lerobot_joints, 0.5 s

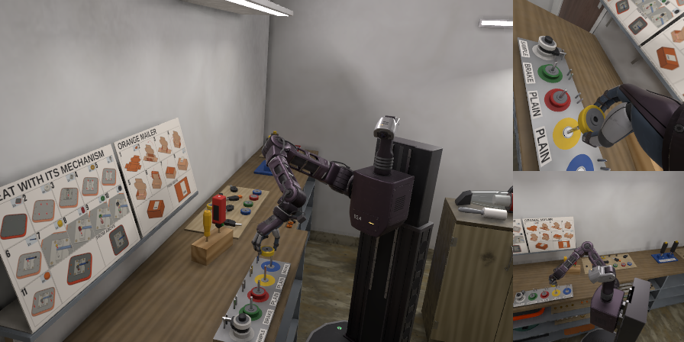R joints 121 33 -124 116 69 -71 105, 512 -108 140, 0 1 -100, 95 -32 0, 42, tips 13 11 104, 20 65 105, 5 65 105, -8 36 47, -18 35 43. Torso joints 557. Base. Camera 1317 777 817, -61 -73 -32, -77 63 4
{"j1.pos": 121.4, "j2.pos": 32.5, "j3.pos": -123.9, "j4.pos": 115.5, "j5.pos": 69.0, "j6.pos": -70.8, "j7.pos": 105.3, "grip.pos": 52, "thumb_x.pos": 13.0, "thumb_y.pos": 10.6, "thumb_z.pos": 104.5, "index_x.pos": 20.3, "index_y.pos": 65.4, "index_z.pos": 105.2, "middle_x.pos": 5.3, "middle_y.pos": 65.1, "middle_z.pos": 105.2, "ring_x.pos": -8.1, "ring_y.pos": 35.8, "ring_z.pos": 47.2, "little_x.pos": -18.4, "little_y.pos": 35.1, "little_z.pos": 42.8, "t1.pos": 557.0, "forward.pos": 0.0, "left.pos": 0.0, "turn_left.pos": 0.0}

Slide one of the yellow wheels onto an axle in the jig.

{"j1.pos": 116.0, "j2.pos": 32.2, "j3.pos": -125.5, "j4.pos": 115.9, "j5.pos": 62.4, "j6.pos": -69.8, "j7.pos": 109.5, "grip.pos": 34, "thumb_x.pos": 14.8, "thumb_y.pos": 34.6, "thumb_z.pos": 99.5, "index_x.pos": 18.8, "index_y.pos": 53.2, "index_z.pos": 103.2, "middle_x.pos": 5.1, "middle_y.pos": 52.9, "middle_z.pos": 102.1, "ring_x.pos": -8.2, "ring_y.pos": 35.9, "ring_z.pos": 47.2, "little_x.pos": -18.2, "little_y.pos": 35.1, "little_z.pos": 42.7, "t1.pos": 557.0, "forward.pos": 0.0, "left.pos": 0.0, "turn_left.pos": 0.0}
